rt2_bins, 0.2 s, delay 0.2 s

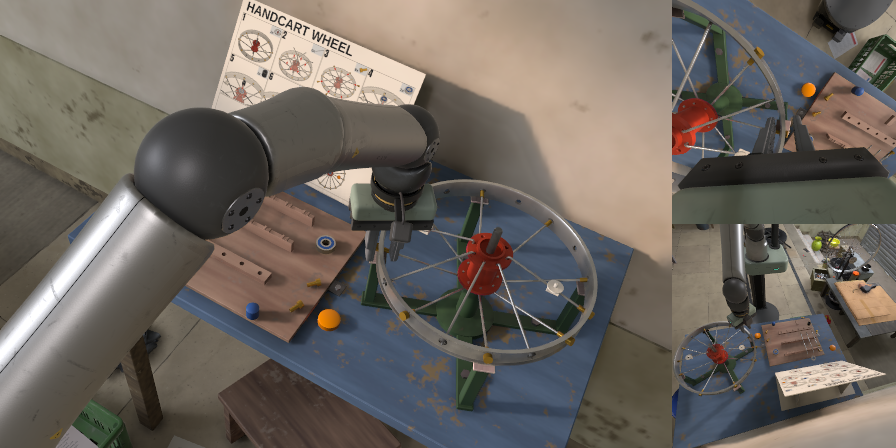R 640 -153 162, 0 0 -100, -55 84 0, 24. Camera 37 -334 916, 61 26 -75, 48 -87 9

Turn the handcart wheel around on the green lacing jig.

0 128 128 128 128 128 128 198
